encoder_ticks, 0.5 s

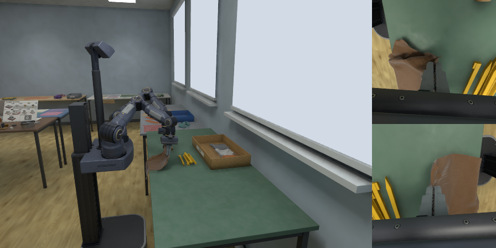R joints -61 84 -87 107 -114 -75 48, 418 -139 106, -10 0 -99, -99 0 10, 2. L joints 21 51 48 107 -53 57 -33, 416 74 105, -10 -19 -98, 99 1 -10, 2. Torso joints 594. Base. Camera 260 -1587 688, 19 95 -25, 98 -19 0
1354,3003,1058,3270,755,1191,2593,2,2292,2631,2591,3266,1446,2699,1676,2,594,0,0,2048

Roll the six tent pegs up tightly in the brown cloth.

1410,3037,1094,3205,788,1211,2609,0,2313,2698,2572,3207,1424,2671,1624,0,594,0,0,2048
